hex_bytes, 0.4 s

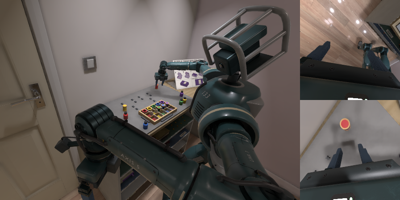R 130 553 1232, -5 96 29, 98 0 18, 46. L -95 404 228, 0 100 0, 28 0 96, 110. Base. Camera 650, 4 51 86, 100 -8 0

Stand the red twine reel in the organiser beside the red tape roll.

B1D8009748427B0745940800800800800800800000800800800
